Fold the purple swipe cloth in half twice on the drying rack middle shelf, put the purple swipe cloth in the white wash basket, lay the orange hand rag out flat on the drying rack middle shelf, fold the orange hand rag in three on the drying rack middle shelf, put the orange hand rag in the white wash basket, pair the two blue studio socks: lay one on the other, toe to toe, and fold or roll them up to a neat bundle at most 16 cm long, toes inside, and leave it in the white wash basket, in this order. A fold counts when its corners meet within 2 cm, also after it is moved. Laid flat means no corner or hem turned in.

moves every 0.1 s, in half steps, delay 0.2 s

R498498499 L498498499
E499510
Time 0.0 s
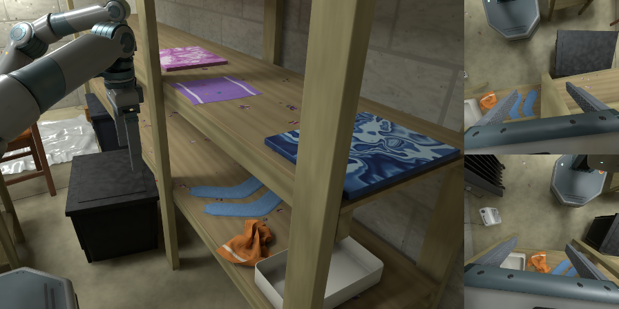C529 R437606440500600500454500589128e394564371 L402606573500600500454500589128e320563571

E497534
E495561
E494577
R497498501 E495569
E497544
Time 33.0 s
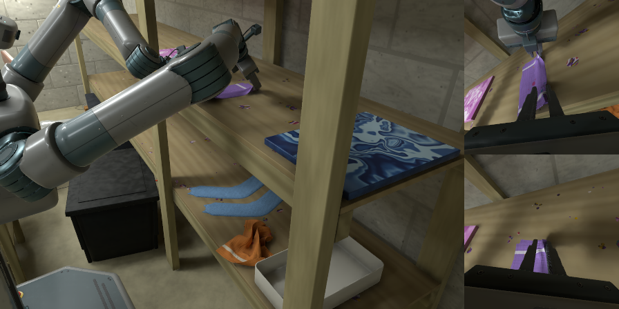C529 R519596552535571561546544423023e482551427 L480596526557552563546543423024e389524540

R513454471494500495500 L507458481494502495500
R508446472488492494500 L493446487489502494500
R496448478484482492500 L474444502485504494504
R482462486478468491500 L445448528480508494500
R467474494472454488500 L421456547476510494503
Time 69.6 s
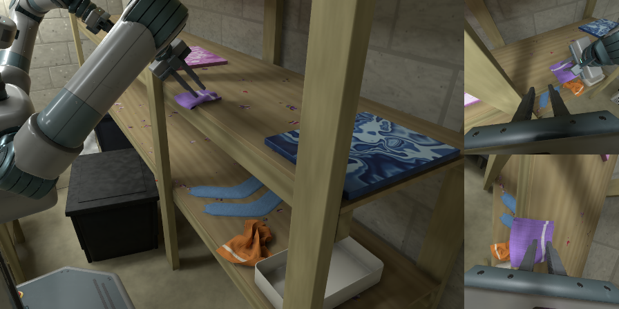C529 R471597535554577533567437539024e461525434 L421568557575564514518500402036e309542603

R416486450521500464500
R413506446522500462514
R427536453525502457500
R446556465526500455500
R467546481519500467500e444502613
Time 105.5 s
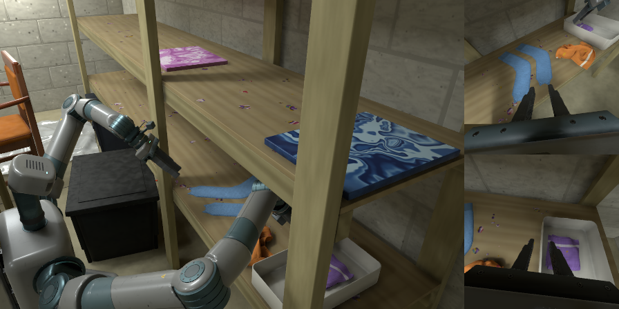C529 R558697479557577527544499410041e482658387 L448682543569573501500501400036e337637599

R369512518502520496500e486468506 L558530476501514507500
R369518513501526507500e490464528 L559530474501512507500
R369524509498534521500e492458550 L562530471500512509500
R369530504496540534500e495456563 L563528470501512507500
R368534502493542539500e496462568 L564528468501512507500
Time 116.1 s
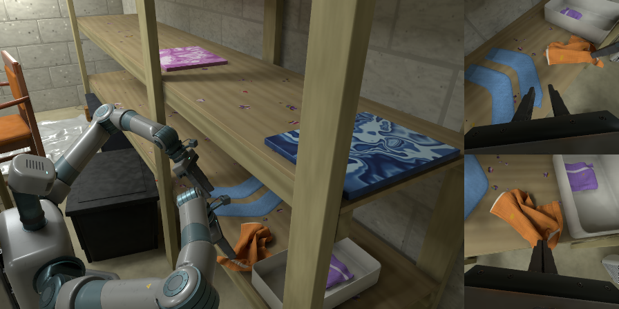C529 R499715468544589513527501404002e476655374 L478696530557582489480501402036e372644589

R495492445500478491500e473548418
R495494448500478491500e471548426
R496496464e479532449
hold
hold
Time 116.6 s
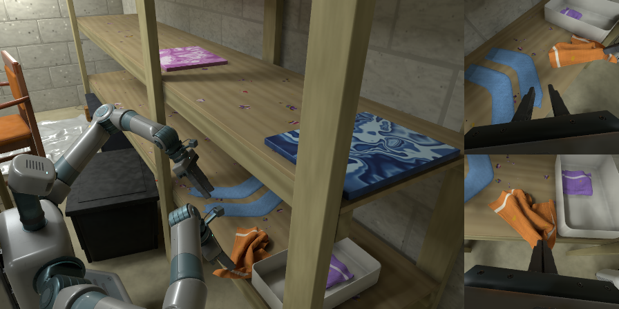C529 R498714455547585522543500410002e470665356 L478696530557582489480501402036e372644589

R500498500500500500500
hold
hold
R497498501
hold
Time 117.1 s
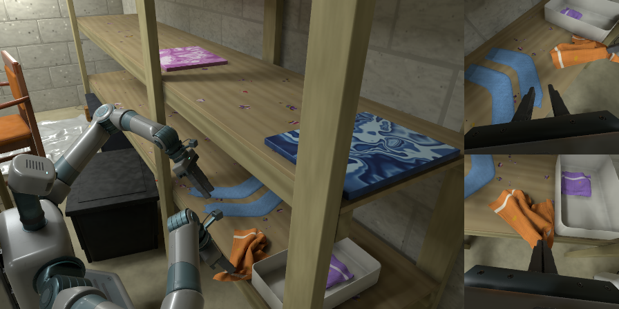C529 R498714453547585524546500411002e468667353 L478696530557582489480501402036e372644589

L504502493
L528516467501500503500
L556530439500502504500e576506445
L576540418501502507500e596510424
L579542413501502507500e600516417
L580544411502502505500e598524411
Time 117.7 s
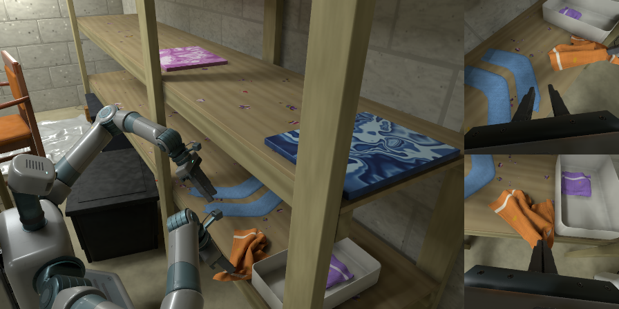C529 R498714453547585524545500411002e468667353 L482699526555583489479501402036e378644585

L579544413502502505500e594530409
L579544413e591536407
L573546421500500504500e580538411
L553552442501500503500
L531558466
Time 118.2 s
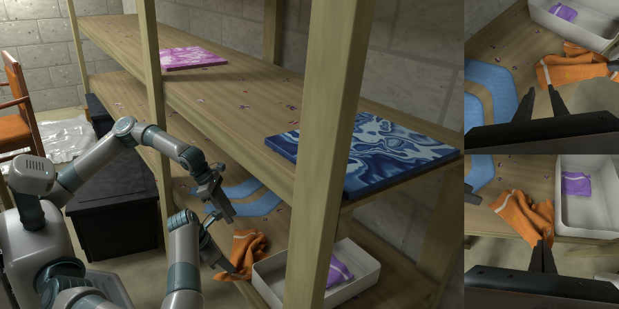C529 R498714453547585524545500411002e469667353 L500709506550586489478500402036e399649566

L514554487
L504546497
L500528500
L498512499500500500491
L497512496
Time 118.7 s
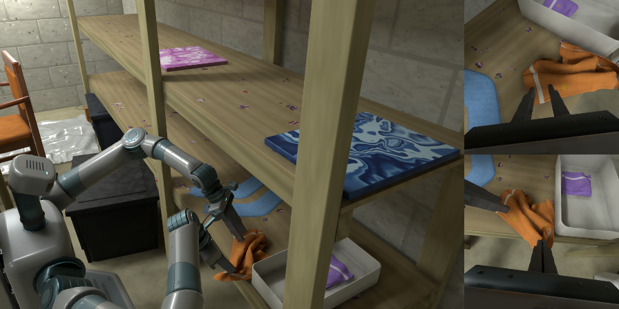C529 R498714453547585524546500411002e469667353 L508721498549587489478500402036e408656557

L496512495502500501490
L497512494
L495512493502500501491
L496512491
L496512491501500503495
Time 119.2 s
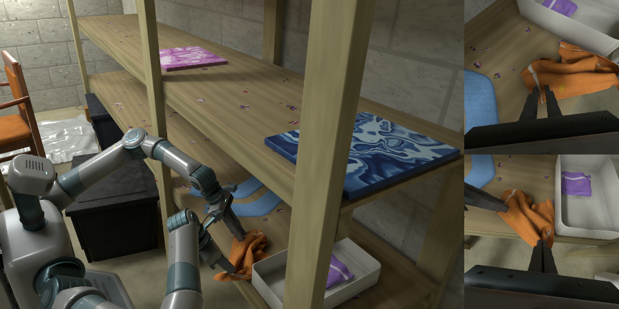C529 R498714453547585524546500411002e469667353 L508721497550586489478501402018e408656557

L496510491
hold
L497508496
hold
L498508499499502502490
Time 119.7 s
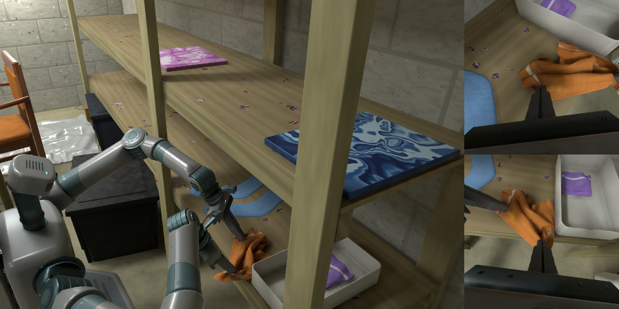C529 R498714453547585524546500411002e469668353 L507721496550586490478501402003e408656556

hold
hold
hold
R503478499503494495500 L487474502499492493500e483470502
R506458501506488489500 L476438508498484486500e464442508
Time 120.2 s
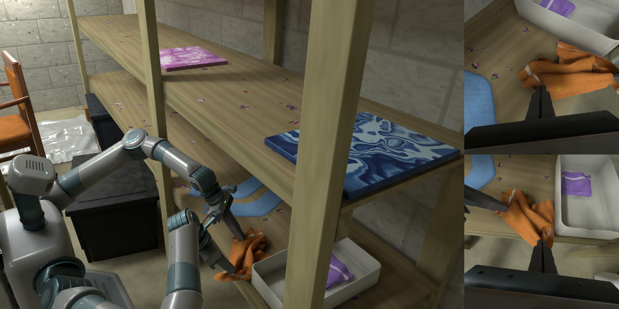C529 R498714453547585524546500411002e469667353 L507721496549586489477501403002e408656557

R506440501507484486500 L466406509497478480500e449424512
R505432503508484484500 L460396511496478478500e443422511
R502428505512484481500 L457400509497478476500e438420506
R497424505516484479500 L451402508499478472500
R492418507519484476500 L443406506500476470500
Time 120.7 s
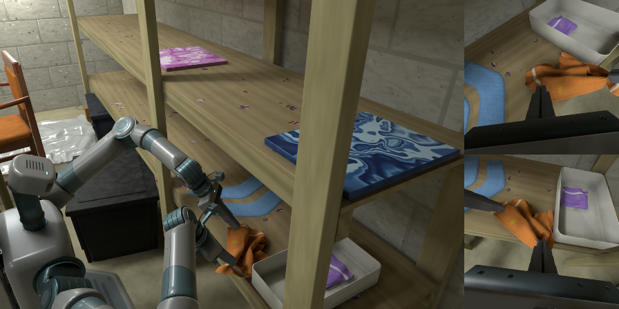C529 R499704453551580532554500416002e466669350 L502706497560580494490501401002e400645558

R487416507520484474500 L438410506500476469500
R484414510520484474500 L436414505501476467500
R481414510520484474500 L434414506501476467500e431428476
R477416515520484474500 L432418505502476470500
R471418517521484477500 L427418505504476471500
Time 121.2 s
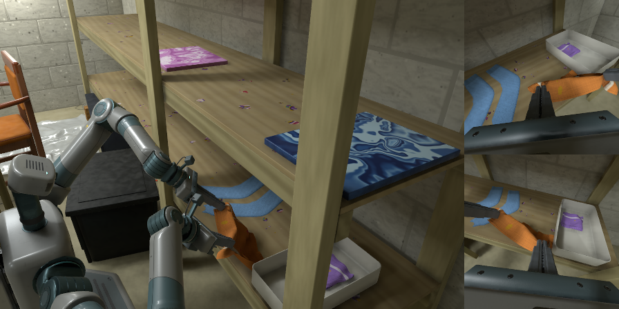C529 R497686455559564549563500423002e462673344 L489686499577563507508501400002e385627558

R466422518520484479500 L425422506505478473500
R460424520522484480500 L422424507507480474500
R457426523520486479500 L420428510507480474500
R457428527519486481500 L421430513508480472500
R456430533518488482500 L425430522507482474500
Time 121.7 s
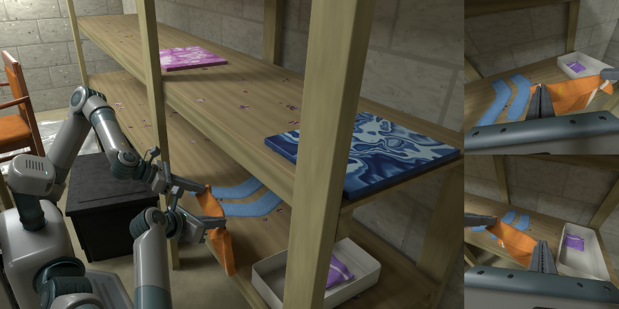C529 R491669459562544565572500431002e460675340 L473669500587544522524501403002e370613552

R454432541517490484500 L430430531507486479500e441476501
R451432551515494488500 L436432546505490482500e448494536
R449434559513496489500 L441434557506494485500e444502556
R450432566512498490500 L445434566505498487500e441510571
R451438565512500490500 L449438564506500488500e452520579
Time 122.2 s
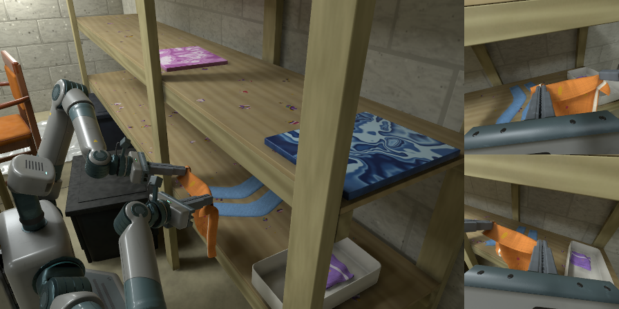C529 R481654467561528574577500436002e460670342 L458654506590528533534500406002e356606551

R465456545 L465458545505500491500e473522560
R481478524 L483480525e492514532
hold
hold
hold
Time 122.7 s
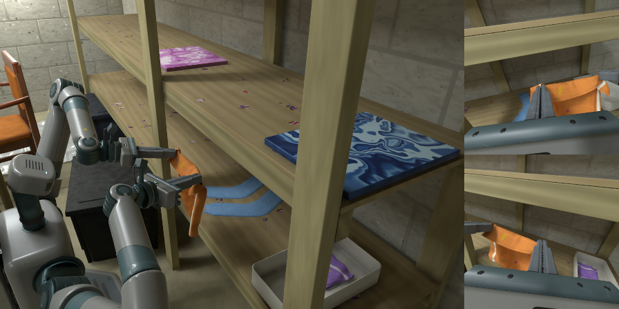C529 R473645477563521575577500436002e461656352 L450645516592521534535501406002e347610564

hold
hold
L497496501
R498494499 L497492501
R498486499e500490500 L497486501e502490501
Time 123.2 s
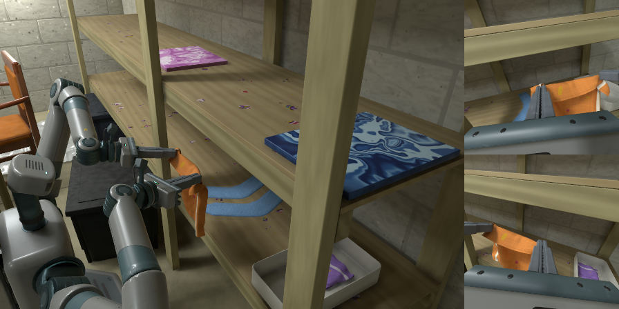C529 R473645477562521575577500436002e461655352 L450645516592521534535501406002e347610564

R497476501e500480500 L498478499e503480499
R497468501e500470500 L498470499e504470500
R497462501e500464500 L497464501e503464499
R497456501e501458498 L497456501e502456501
R497448501e500452500 L497448501e502452501
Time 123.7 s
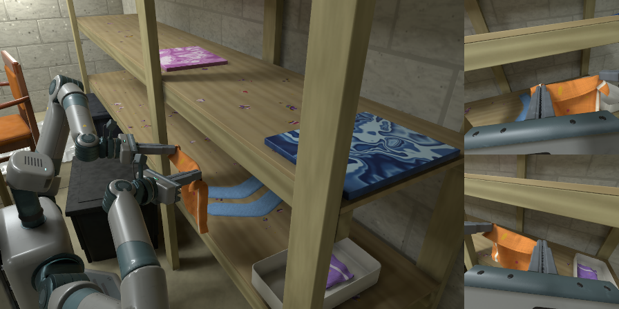C529 R473641477562521575577500436002e461652352 L450641516592521534535501406002e347607564

R497440501e500448500 L497440501e500448500
R498436499e499446502 L497436501e498448499
R498438499e500448500 L497440501e498448499
R497442501e502450501 L497442501e500450500
R497446501e502450501 L497446501e502450501
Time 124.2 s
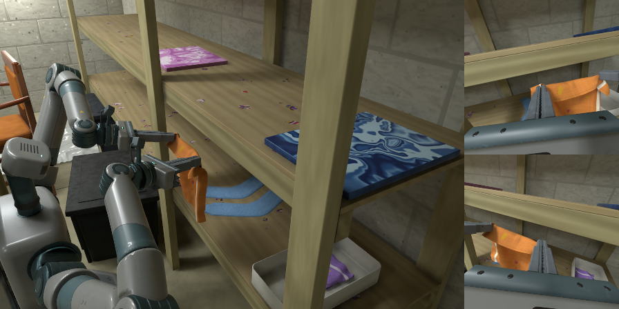C529 R474629477562521575577500436002e461641352 L450629516592521534535501406002e346596564

R497448501e502450501 L497446501e503450499
R497448501e500450500 L497448501e503448499
R497446501e500450500 L498446499e503448499
R497448501e500450500 L498448499e503450499
R497450501e500452500 L497450501e503450499
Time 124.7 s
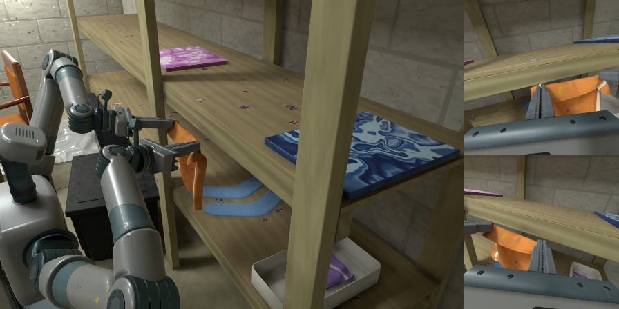C529 R474617477562521575577500436002e461630352 L450617516592521534535501406002e346585564

R497448501e500452500 L497450501e502450501
R497448501e500452500 L497448501e502450501
R497448501e500452500 L497448501e502450501
R497450501e501452498 L497450501e503450499
R497446501e502452501 L497448501e502450501
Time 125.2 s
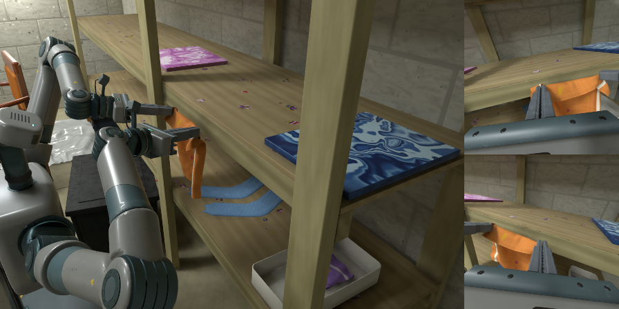C529 R474606477562521575577500436002e461619352 L450606516592521534535501406002e346574564

R497446501e502452501 L497448501e502450501
R497446501e500452500 L497448501e502450501
R497450501e500452500 L497448501e503450499
R496450500e501452498 L497448501e503450499
R496450500e501452498 L497450501e503450499
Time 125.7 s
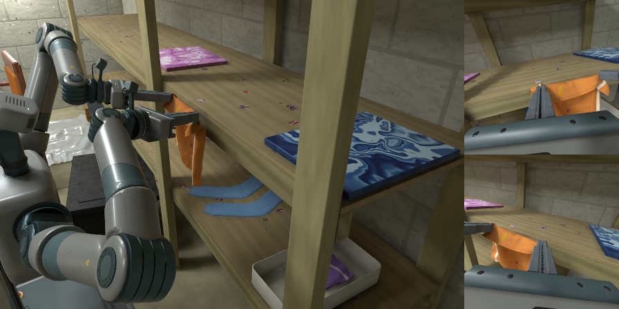C529 R474595477562521575577500436002e461608352 L450595516592521534535501406002e346563564

R497446501e500450500 L497446501e502450501
R497446501e500450500 L496448500e503450499
R497448501e502452501 L496448500e503450499
R497448501e502452501 L497448501e503450499
R497448501e501452498 L497448501e503450499
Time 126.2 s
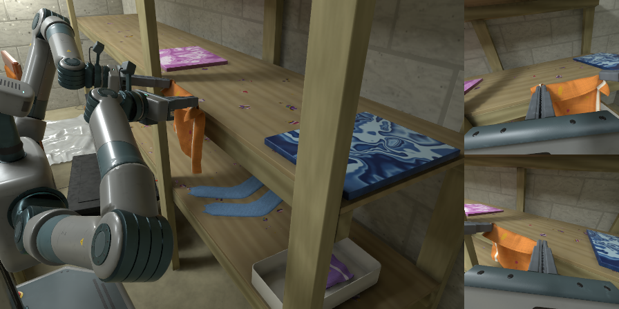C529 R474584477562521575577500436002e461597352 L450584516592521534535501406002e346551564

R497446501e500452500 L497448501e503450499
R496450500e501452498 L497450501e504452500
R496450500e501452498 L497450501e504450500
R497448501e501450498 L497448501e503450499
R497446501e500450500 L496448500e503450499
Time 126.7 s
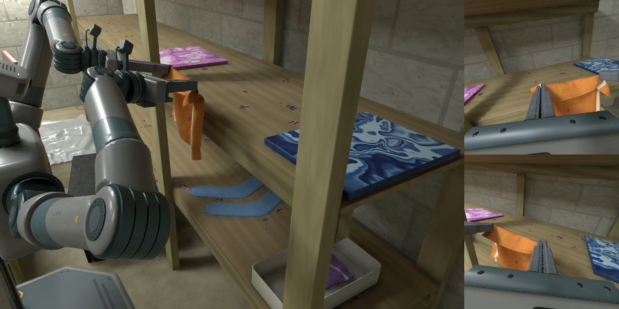C529 R474573477562521575577500436002e461586352 L450573516592521534535501406002e346540564

R497446501e502452501 L496446500e502450501
R496446500e502452501 L497446501e502450501
R497446501e502452501 L497446501e502450501
R497446501e500452500 L497448501e503450499
R497450501e501452498 L496450500e503450499
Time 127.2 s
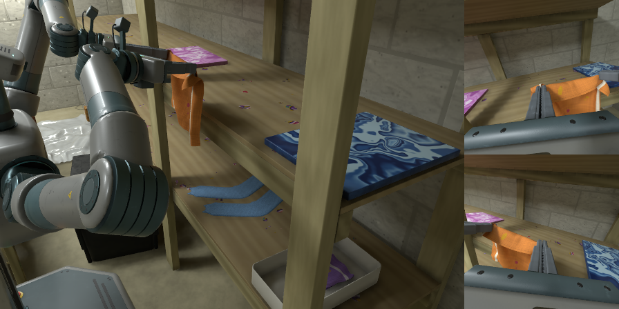C529 R474561477562521575577500436002e461574352 L450561516592521534535501406002e346529564

R496450500e501452498 L497450501e503450499
R496452500e501454498 L497452501e504450500
R497456501e501454498 L497458501e506452501
R497464501e501462498 L497466501e506458501
R497474501e501472498 L497474501e504470500
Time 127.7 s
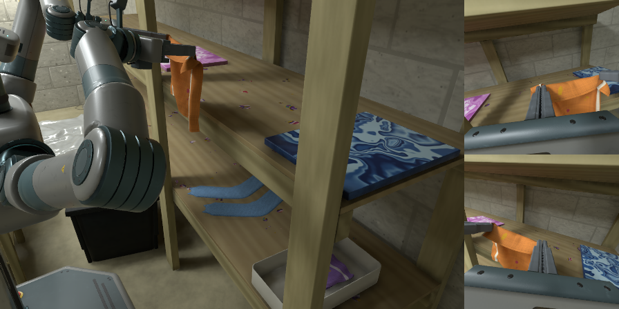C529 R474551477562521575577500436002e461563352 L450551516592521534535501406002e346518564

R497482501e503484499 L496482500e504482500
R497488501 L496488500e502492501
hold
hold
hold
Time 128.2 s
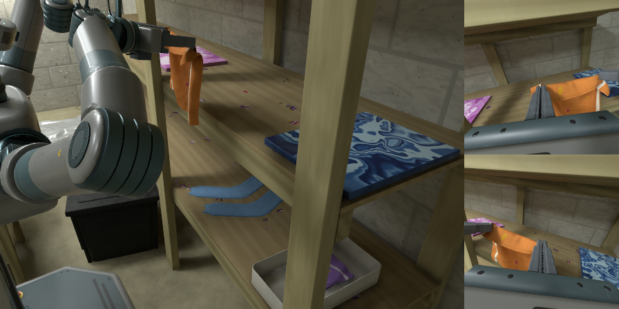C529 R474547477562521575577500436002e461557352 L450547516592521534535501406002e347512564

hold
R527488525501490498500 L528496528499498497500
R560480554504482497500 L561496556500494496500
R587480570504478497500e534528522 L588500577500494496500
R596484575505478496500e532522526 L596500579501494494500
R595486569505484496500e532512534 L595500574
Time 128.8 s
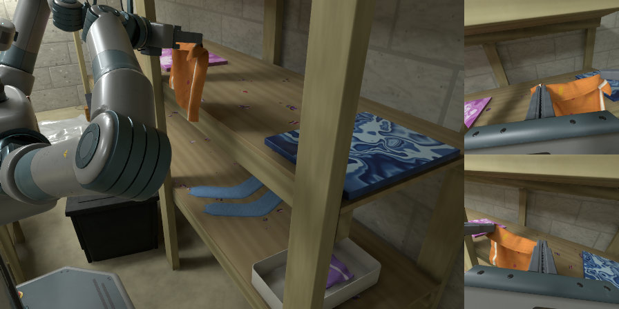C529 R480545483558520579581500441002e463559353 L457546522591520536537500407002e349513566

R594492567e533504544 L593500569
R597498564e534498552 L596504566
R601504566e534496556 L599506565
R605506563e533496558 L602506564
R603506562e531496561 L603506562
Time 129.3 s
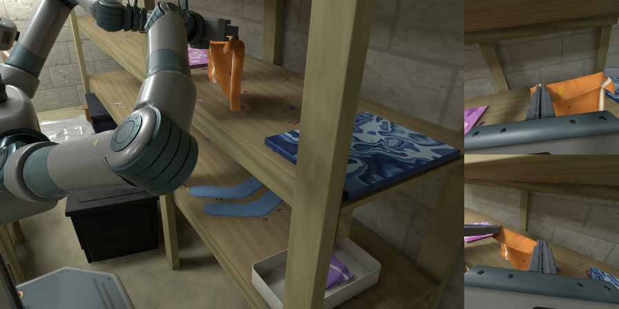C529 R502543498550518584586500449002e470561361 L479547538591518538539500408002e360522573

R601506561e531496566 L601506561
R601506561e531496570 L601506561
R603506562e530496572 L600506563
R601506561e528496576 L601506561
R594510558 L594510558
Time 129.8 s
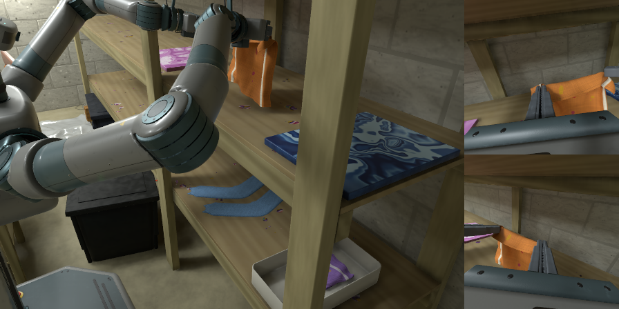C529 R526545512550518584586500449002e477560374 L502549552591518538539500408002e371531576

R578516549500502500500 L579516548500500500500
R543532529495502502500 L544532528497500505500
R507544508488500505500 L509546505494500511500
R470550484481500510500 L473550483490500520500
R446548470477500515500e488482485 L449546471489500526500e487482495
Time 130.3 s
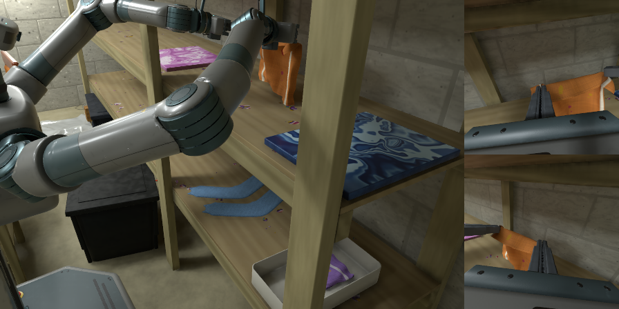C529 R543551523551520584586500448002e482560388 L520555562590520538539500408002e382539575

R432544462470500518500 L435540464486500531500e478472491
R424544460468500519500 L431538460487500534500e479472489
R424544460468500519500 L431538460486500536500e482476491
R424546460468500519500 L433540461486500536500
R426548460468500519500 L433542461485500533500
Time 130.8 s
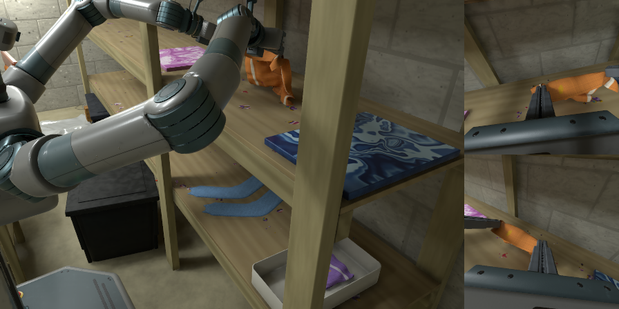C529 R531561516548541578585500448002e479557384 L509565556584541535539500408002e379536574

R427550462470500518500 L432544462486500531500
R431552464471500517500 L435546464486500531500
R433558465473500517500 L437548465487500529500
R433560463473498517500 L440552464487500529500e504500497
R435560464473498517500 L440554464487500529500e504502497
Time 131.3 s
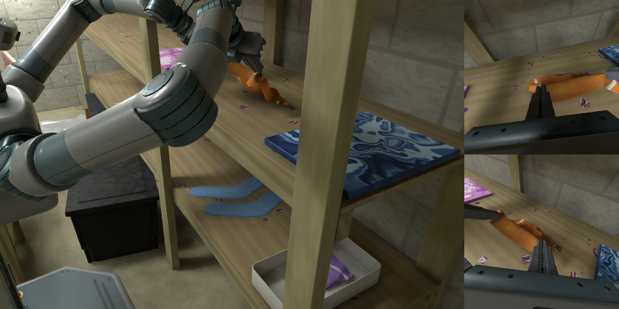C529 R516573507541563566585500448002e476553382 L495575547572563529539499408002e376533574

R437560465471500517500e494484508 L441554467489500530500
R440560469471500517500 L444554469489500530500
R449558473471500517500 L452554475487500529500
R459556479471500517500 L461554480487500529500
R472554485477500515500 L473554486489500526500
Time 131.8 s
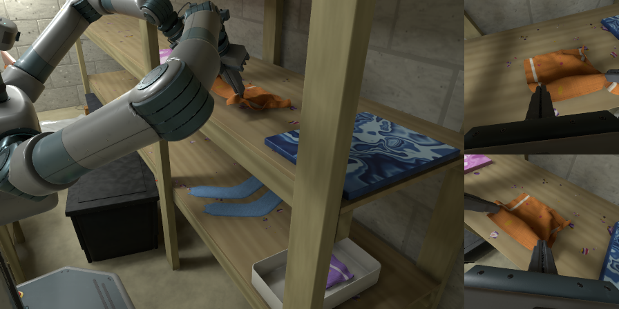C529 R503587499532580551585500448002e475550382 L483587539556580523539500408002e376533574

R480552490480500512500 L480550490491500522500
R488548494486500509500 L489546494493500517500
R493542496490500506510 L493540496494500511510e520520501
R496526495494500503508 L493528501497500505507
R497512494496500503506 L489514503499500502506
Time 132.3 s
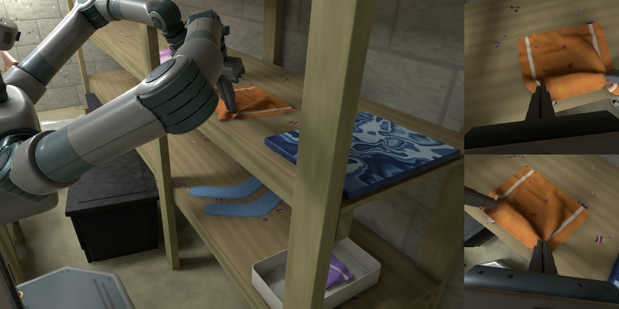C529 R498599497523590538585500448004e477550387 L478598537541590517539500408004e381538575

R496502491 L488502505
R497502489500500500509 L487502507500500500510
R498500490 L490502506
R498500490500500500509 L487502507500500500509
R498500490 L487502507
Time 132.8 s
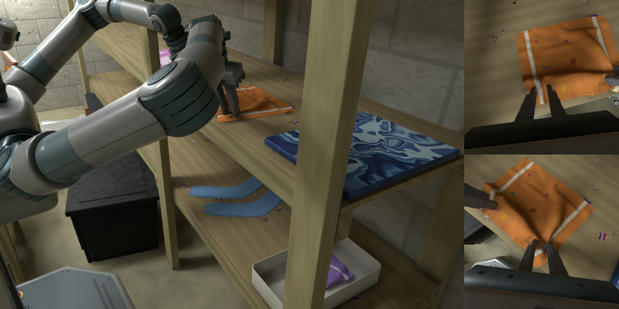C529 R498601495522591536585500448027e477551387 L477601537540590516539499408027e381539576

R498496490 L487498507
R497476494502500496500e493490492 L488476505501500498500
R495452497505500496500e488482494 L488452501504500493500
R497432510508502493500e487476500 L478432495505502487500
R502426522510502494500e489476512 L465426489508504480500
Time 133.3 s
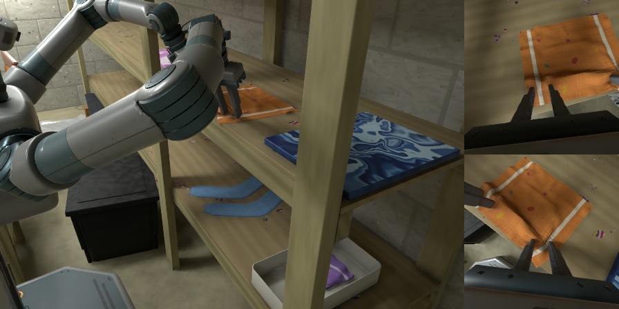C529 R498599493522590537585500448036e477551384 L475599538540590516538500408037e379538577

R514428543511504492500 L447428486511506470500
R522432561511508492500 L431432480513510462500
R528434573511510492500 L418434475513514457500e397460525
R527436573511510492500 L416438475515514458500
R519454550510506494500 L438456481510510472500
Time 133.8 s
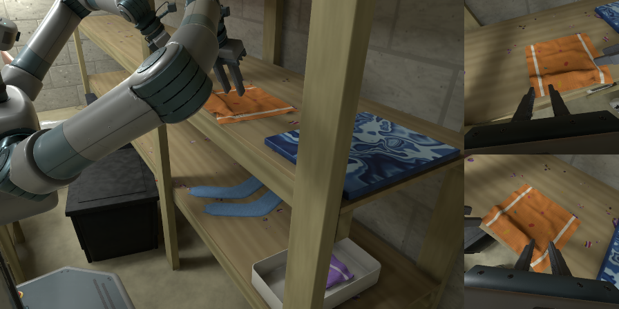C529 R501584501528586543584500445036e474545388 L465584535558579521534499406037e366530579

R509476525
hold
L501498498500500500500
L498498499
hold
